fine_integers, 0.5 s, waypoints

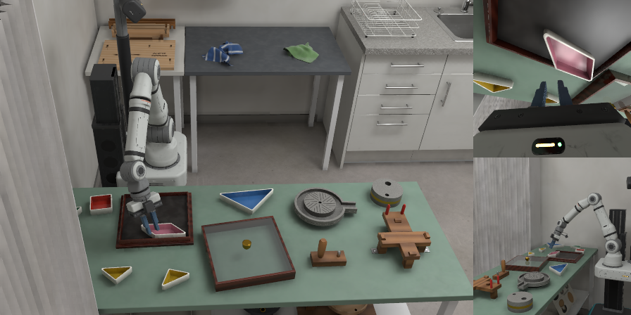R 55 -540 85, 26 -36 -90, 83 56 1, 22. Base. Camera 211 -1860 1419, 8 79 -61, 100 -7 3
5528,-54040,8536,12792,23984,-2792,2198,0,0,0

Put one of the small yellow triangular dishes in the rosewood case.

9233,-62793,8751,19610,19750,-4445,2198,-2,0,1
